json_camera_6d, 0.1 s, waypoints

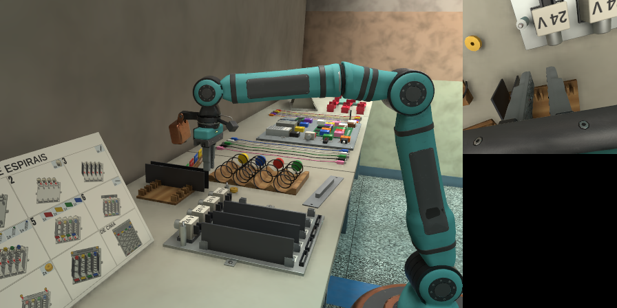R -68 35 1244, -2 96 27, -36 25 -90, 17. Base. Camera 1348, 2 -96 -27
{"arm": {"position": [-0.068, 0.035, 1.244], "rotation": [0.933, 0.111, -0.341, -0.359, 0.247, -0.900], "gripper": 0.017}, "base": [0.000, 0.000, 0.000]}

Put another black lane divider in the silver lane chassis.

{"arm": {"position": [-0.118, 0.025, 1.311], "rotation": [0.930, 0.125, -0.346, -0.367, 0.246, -0.897], "gripper": 0.017}, "base": [0.000, -0.001, 0.000]}
